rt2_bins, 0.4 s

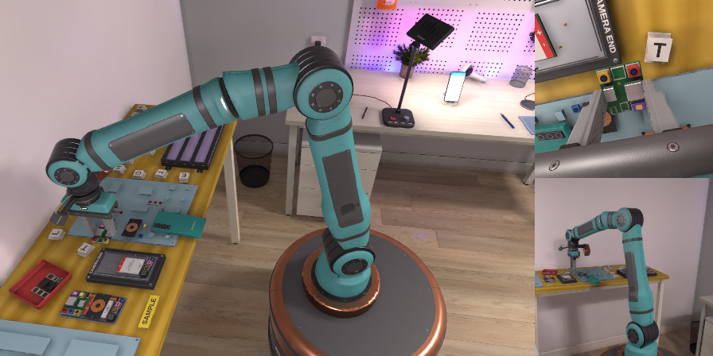R 662 310 57, 0 0 -100, 98 19 0, 40. Camera 63 769 809, 24 -70 -67, -95 -32 0

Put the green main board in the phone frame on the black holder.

0 101 157 120 128 128 128 168
